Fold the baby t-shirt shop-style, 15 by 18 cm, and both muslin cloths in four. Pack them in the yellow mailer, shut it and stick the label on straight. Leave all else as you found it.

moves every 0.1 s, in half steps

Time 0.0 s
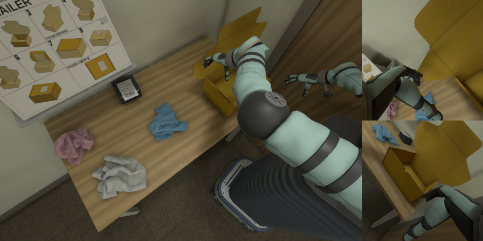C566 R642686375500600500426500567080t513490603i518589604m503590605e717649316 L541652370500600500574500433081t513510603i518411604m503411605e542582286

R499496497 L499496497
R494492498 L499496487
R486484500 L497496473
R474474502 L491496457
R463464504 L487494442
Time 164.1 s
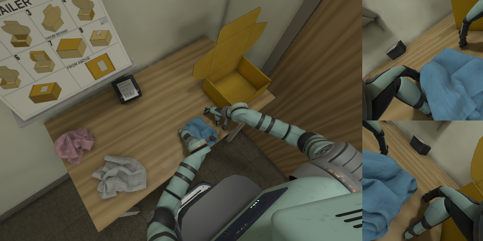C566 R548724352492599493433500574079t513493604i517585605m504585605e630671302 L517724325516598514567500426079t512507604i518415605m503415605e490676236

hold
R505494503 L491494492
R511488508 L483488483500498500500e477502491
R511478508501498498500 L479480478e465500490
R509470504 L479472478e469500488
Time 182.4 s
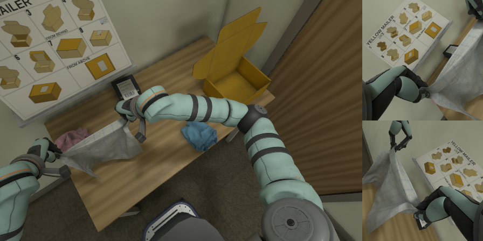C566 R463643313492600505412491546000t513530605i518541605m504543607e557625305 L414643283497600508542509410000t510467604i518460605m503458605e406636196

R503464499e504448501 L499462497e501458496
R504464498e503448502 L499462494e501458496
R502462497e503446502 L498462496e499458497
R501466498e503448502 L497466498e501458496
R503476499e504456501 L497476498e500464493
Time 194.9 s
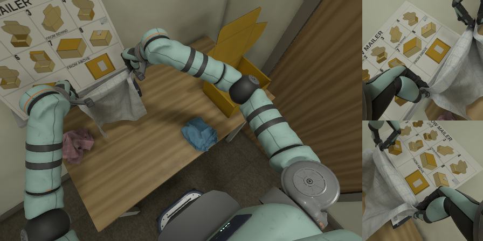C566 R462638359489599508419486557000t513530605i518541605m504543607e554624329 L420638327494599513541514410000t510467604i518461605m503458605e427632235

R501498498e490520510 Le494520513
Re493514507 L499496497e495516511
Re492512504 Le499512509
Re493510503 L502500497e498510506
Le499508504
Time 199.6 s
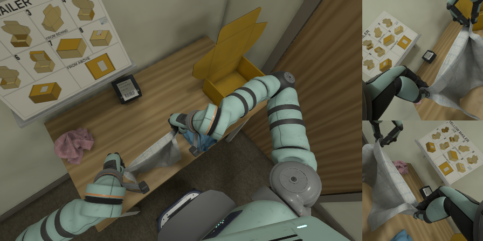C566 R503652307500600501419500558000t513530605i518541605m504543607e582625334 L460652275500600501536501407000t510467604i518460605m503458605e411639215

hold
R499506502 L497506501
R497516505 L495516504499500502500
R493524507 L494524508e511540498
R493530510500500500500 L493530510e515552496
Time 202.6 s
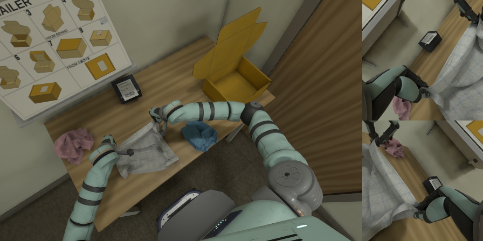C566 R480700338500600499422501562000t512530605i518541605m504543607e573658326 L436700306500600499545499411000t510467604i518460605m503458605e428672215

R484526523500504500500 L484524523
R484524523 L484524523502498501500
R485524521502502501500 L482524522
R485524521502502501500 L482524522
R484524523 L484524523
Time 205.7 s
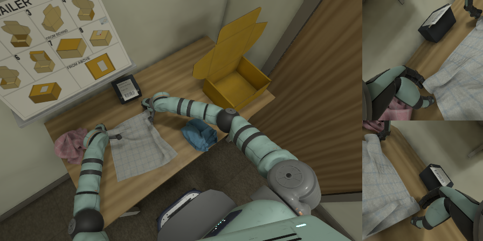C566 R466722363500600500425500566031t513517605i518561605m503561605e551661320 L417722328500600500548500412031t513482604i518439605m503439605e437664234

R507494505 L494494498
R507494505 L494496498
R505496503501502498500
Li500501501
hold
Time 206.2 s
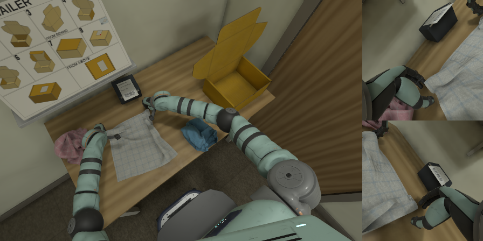C566 R467722365500600500425500567031t513517605i518561605m503561605e551661320 L415722328500600500548500412030t513482604i518439605m503439605e437664235

L499496497501500498500
hold
L502496497
hold
R502494497 L502492497
R507480497 L499478494
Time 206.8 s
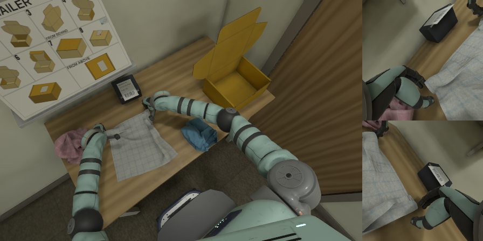C566 R467722365500600500425500567031t513517605i518561605m503561605e551661320 L415721328500600500548500412030t513482604i518439606m503439605e437664235

R510462500 L500464490
R515444496499498502500 L501446484500498500500
R520434492 L500434478
R521436488500498500500 L501436474500502500500
R520442485500498500500 L503444471500504500500
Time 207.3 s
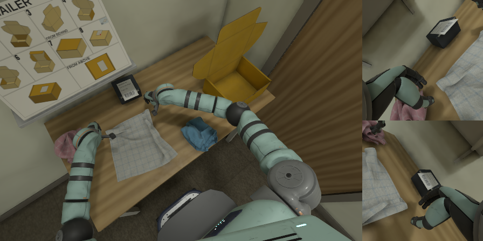C566 R472706363500600500425499566031t513517605i518561605m503561605e559657325 L415706323500600500548500412030t513482604i518439606m503439605e430663228

R522448479500496500500 L506448467500506500500e472492473
R524450476 L509450462500506500500
R527452468498496499500 L512452458500506500500
R531454463498496499500 L518454454498506499500
R533454460500496500500e539478510 L522456447498506499500
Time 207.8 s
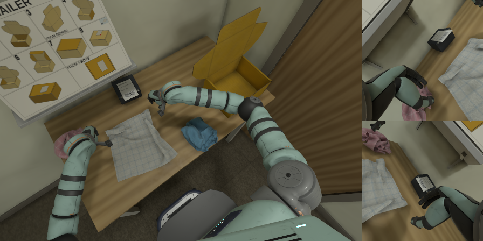C566 R478695357500600500423499563031t513517605i518561605m503561605e570653328 L418695313500600500543501410030t513482604i518439606m503439605e423663219

R536456455500496500500 L523456443500506500500
R540460450498496499500 L525460439498506499500
R540464445498496499500 L528464435498508499500
R544468440498496499500 L532468430498508499500
R547472435498496499500 L535472425498506499500
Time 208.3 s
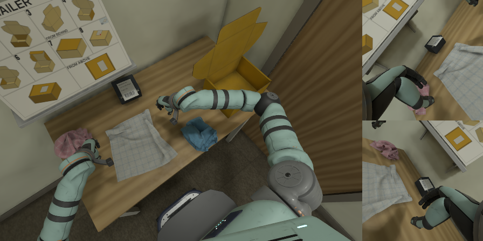C566 R489685343500600501420499560031t513517605i518561605m503561605e583648330 L426685297499600501537501407030t513482604i518439606m503439605e418662205

R551476431497496501500 L539476420498506499500
R549480429497496501500 L540480421498506499500
R542488439498496499500 L534486434498504499500
R531492456 L525494449498504499500
R516496477 L514498473
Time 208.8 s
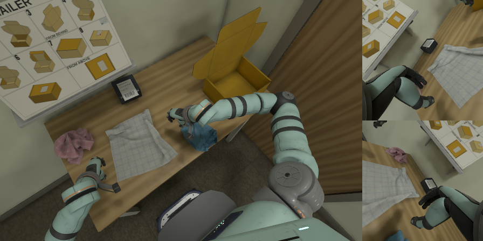C566 R502681327499600500418499558031t513517605i518561605m503561605e594644329 L436681277499600501532501405030t513482604i518440606m503439605e414661192

hold
hold
hold
L502496497
hold
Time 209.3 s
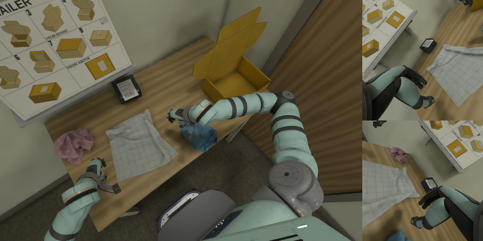C566 R502681327500600500418500558031t513517605i518561605m503561605e594644329 L436681277499600500532500405030t513482604i518440606m503439605e414661191

R501500491t500502500i500499500m500499500 L501500498i500502499
R498508482500502500500t501510498i500496499m500497499 L503508499t500491498i499508498m500503499
R495520472500504500500t500503500i500499500m500498500 L506520499t500498500i500503500m500502500
R493528461500506500500t500506499i500498500 L508528498500498500500t500493499i500504500m500502500
R492532455500506500500t501514496i500492498m500495499 L508534498t502483495i500511497m500506498
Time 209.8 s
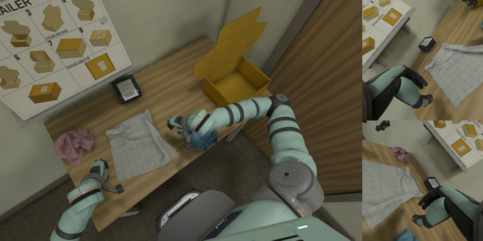C566 R501685321500600500420500560023t513523604i518559605m503559605e592648328 L437685277500600500533500406023t513478604i518444605m503441605e416664190

R494536457500506500500t500499500i500501500m500500501 L508536498t500498500i500502500m500501500
R494538459500506500500i500500501m500499500 L508538498t500505502i500496501
R493538464500506500500t499491502 L508538498501498498500
R494540467501508498500 L507540497m500499501
R494540469501508498500 L506540499t500502500
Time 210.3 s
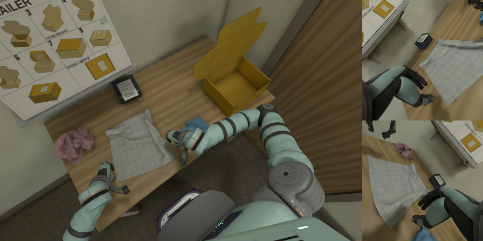C566 R499698310500600500425500566023t513522604i518557605m503557605e586659325 L439698277501600500534500406023t513478605i518443606m503442605e420670188

R497540473500506500500 L506540499
R499540477500506500500 L506540499500498500500
R498542482500506500500 L506540499
R499544487502506501500 L504542498
R501544491502506501500 L504544498
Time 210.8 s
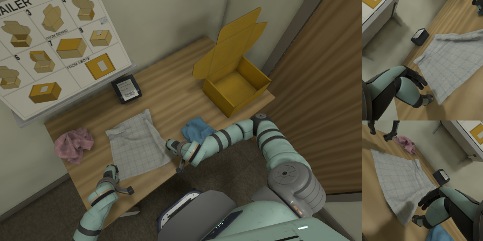C566 R498709305500600500428500570023t513521604i518557606m503557605e584669319 L440709278501600500535500406023t513478604i518443606m503442605e424675186

R501544496500504500500 L501544498
R501544498 L501544498
R501546498 L501546498
R501542498e502510494 L501542498
R501532498e499506497 L501532498
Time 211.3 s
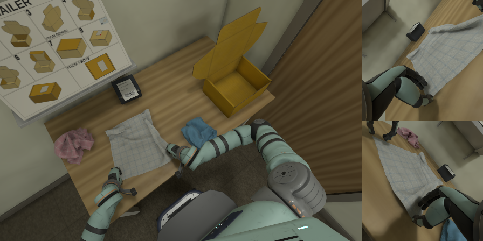C566 R499723305500600500429500571023t513521604i518557606m503557605e585673315 L440723278500600500535500406023t513478604i518443606m503442605e428679184

R501518498 L501520498
R501506498
hold
hold
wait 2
L500498500
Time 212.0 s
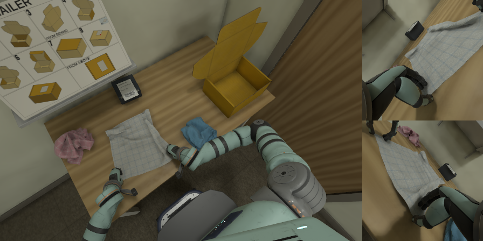C566 R499725305500600500429500571023t513521604i518557606m503557605e585674315 L440725278500600500535500406023t513478604i518443606m503442605e429680184

R500496500 L499498502
hold
R500498500
hold
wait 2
R501500498 L501498498
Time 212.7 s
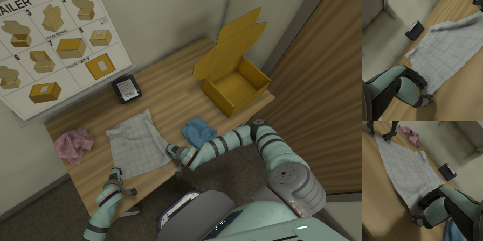C566 R498725305500600500429500571023t513521604i518557606m503557605e585674315 L440725278500600500535500406023t513478604i518443606m503442605e429680184

R501502498 L501500498
R501502498 L501502498
R501502498m500501500 L501502498
R501502498i500501500 L501502498
L501502498
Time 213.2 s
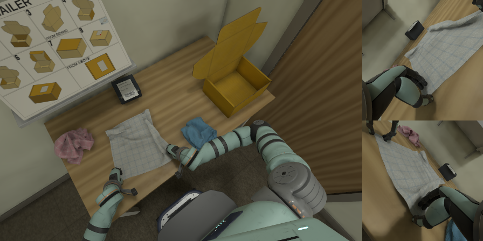C566 R498725305500600501430500571023t513521604i518557605m503557605e585674315 L440725278500600500535500406023t513478604i518443606m503443605e429680184

hold
hold
Rm500501501 L501502498
R501502498
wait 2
R500502500t500505500i500496500m500496500 L500502500t500495500i500505500m500505500
R499502502 L501502503
R498502503i500496500m500495500 L501502503i500505500m500505500
R498502503t500504500i500495500m500496500 L501502503t500496500i500506500m500505500
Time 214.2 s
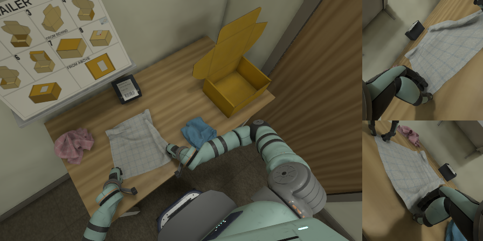C566 R498726306500600501430499571015t513526604i517553605m503553605e584674315 L440725279500600501535500406014t513474604i518447605m503447605e429681184

R499502502t500504500i500496500m500496500 L501502503t500496500i500506500m500505500
R499502502i500496500m500496500 L501502503t500496500i500506500m500505500
R498502503t500504500i500495500m500496500 L501502503t500495500i500506500m500505500
R498502503t500505500i500495500m500496500 L499502504t500494500i500507500m500505500
R498502503t500505500i500495500m500496500 L499502504t499494500i500507499m500505500
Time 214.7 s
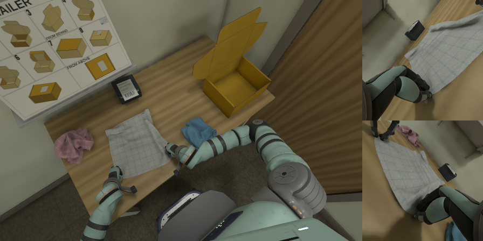C566 R497725307500600501430500571005t513530605i517547605m504547605e583674315 L439725280500600500535500406003t513470605i518455606m503454605e429680186

R498504503t500505500i500495500m500496500 L499502504t499493500i500507499m500505500
R499502502t500506500i500495500m500496501 Lt499492499i500505498m500506499
Rt500506499i500495499m500496500 L499502502t500491499m500506500
R500502500t500507499i500494498m500495500 Lt501488496i499505498m500503498
Rt500508499i500495498m500494500 Lt503472488i498514493m501507496
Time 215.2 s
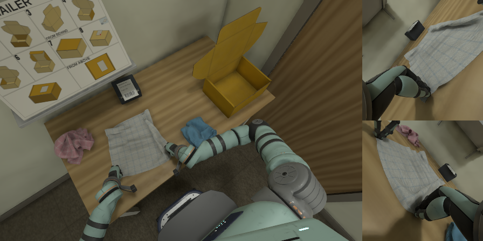C566 R496725307500600501429500571000t513533605i518541605m503542606e583674315 L439725281501600500535500406000t512466606i518461604m503460605e429680187

Rt501510497m500498499 Lt506458477i496523486m502512492
R501502498t503526488i498487494m501493495 L501500498t508456473i496525483m502514492
Rt505539477i497477487m501488492 Lm501514492
Rt506540473i496474484m501486491
Rt506536475
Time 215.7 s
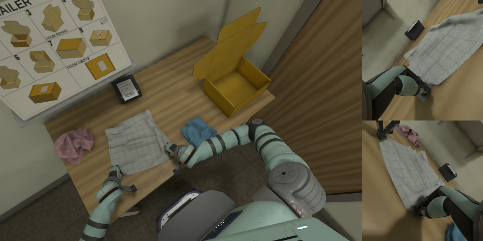C566 R496726307500600500429500571000t511543602i518537604m504540604e583674315 L439726281500600500535500406000t511458604i518463604m503461605e429680186

Rt507532477i496478486
Rm501488493
Rt507531478
Ri496478485
Rm501488493
hold
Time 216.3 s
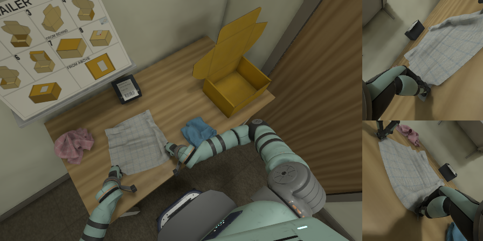C566 R496726307500600500429500571000t511544602i518537603m503540604e583674315 L439726281500600500535500406000t511458604i518463604m503461605e429680186

hold
Rt507531478i497479486
R501498498t507530479
Ri497481487
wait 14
R500492500 L500492500500498500500
R500484500500502500500 L500484500
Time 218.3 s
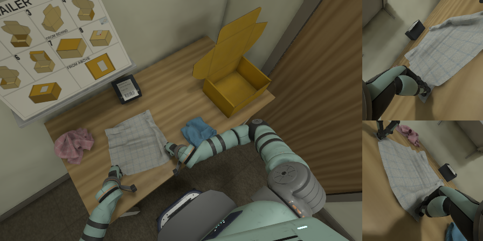C566 R496725307500600500429500571000t512547601i517536603m504540604e583674315 L439725281501600500535500406000t511458604i518463604m503461605e429680187

R502476501 L500476500
R501472503 L502472501
R501470503 L501470503502498501500
R499468502499502502500t503508496i499494497m500496498 L501470503
R501468503t502505498i500497497m500497498 L499470502t501505501i500496502m500497501
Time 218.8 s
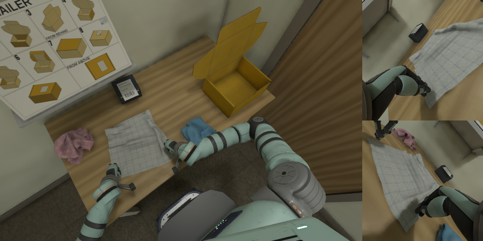C566 R496718308500600500431500572000t511546601i517536603m503540605e583672317 L439718282500600501536501407000t511458604i518463604m503461605e428679188

R501470503t501501501i501499498m500498499 L501470503500498500500
R499476502t501499501i501501498m500498499 L502474501
R500482500500502500500t500496502i500502500m500499500 L501482498t501498498i500502499m500500499
Rt499490503i500505501m500501501 L501490498t501497498
Rt499490503 Lt501499499i500502500m499500500
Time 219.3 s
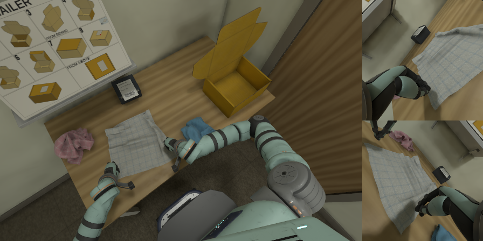C566 R496713309500600500431500573000t512545603i519540603m502541606e582671318 L439713282500600501537501407000t511460603i519459605m503459605e427678189

Ri501503501 Lt500501499i501500500m499499500
R501496498t498491502m500501500 Lm499499501
Ri502502501 Lt500503500i501498501m500498501
L501496498t500501500i501498501m500499501
Rt498495502i501500501m500499500 Lt500500499
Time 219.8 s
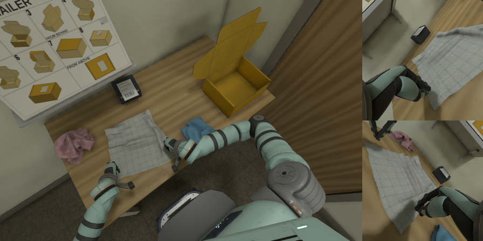C566 R496713309500600500431500573000t512544602i520540603m503541605e582671318 L439713282500600501537501407000t511462603i520460605m502459605e427678189

hold
Rt497495502i501501501
Rt497491502i501504501m500501500
hold
hold
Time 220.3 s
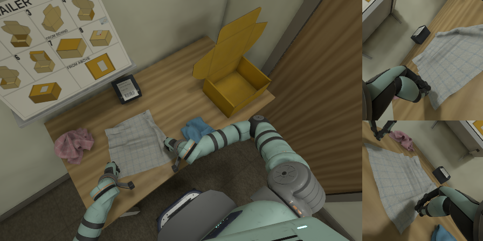C566 R496713309500600500431500573000t512544603i521541603m502541605e582671318 L439713282500600501537501407000t511462602i520459605m502459605e427678189

hold
Rt497495501i501500500m500501500
Rm500501500
Rm500501500
Rm500499500
Rm500499500
Rm500500501 Lt499499500
Rm500501500
Rt497495502
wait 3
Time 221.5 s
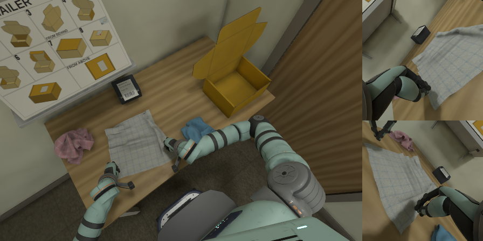C566 R496713309500600500431500573000t512544603i521540603m502541605e582671318 L439713282500600501537501407000t511461602i520459605m502459605e427678189

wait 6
R501500498i501499499 L500498500t499500500m499499500
R499502497t496488502i501505501m500505501 L500500500t499506501i500495501m499494501
R501504496500502500500t496479503i501516503m499514502 L500504500499500502500t499516502i500486502m499486502
R501506496500504500500t497475503i501521502m500517501 L498506499t499522501i500481501m499483501
R501506496500504500500t497478502i500517501m500515501e494502498 L497506501t500518501i501485500m500485500
